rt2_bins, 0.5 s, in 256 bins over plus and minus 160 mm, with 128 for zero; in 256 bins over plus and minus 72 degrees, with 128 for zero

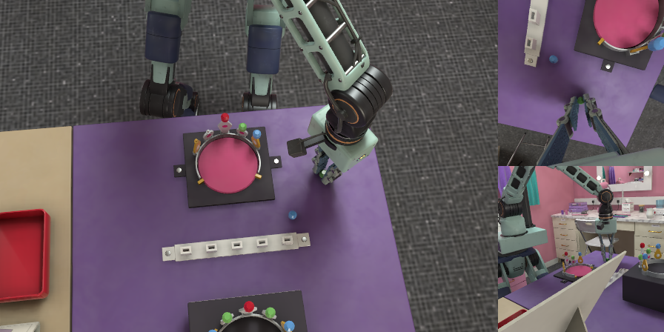R 478 268 24, 0 0 -100, -73 -68 0, 14. Camera 866 126 947, -38 0 -93, -11 99 4

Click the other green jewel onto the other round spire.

0 125 109 154 128 128 128 255
